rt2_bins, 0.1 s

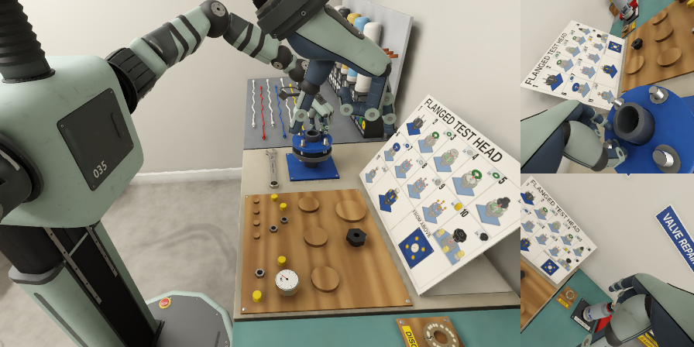R 507 -105 428, -1 0 -100, 100 0 -1, 61, tips 13 -11 103, 13 89 104, 5 37 62, -9 34 56. L 524 464 118, 1 0 -100, -80 60 -1, 17, tips 12 -18 104, 13 -60 105, 5 -36 62, -8 -34 55. Base. Camera 464 -390 573, -14 79 -59, 99 13 -6

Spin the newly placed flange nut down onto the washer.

0 128 128 128 128 128 128 63 128 128 128 128 128 128 128 128 128 128 128 128 133 132 128 128 128 128 200 128 128 128 128 128 128 128 128 128 128 128 128 128 128 128
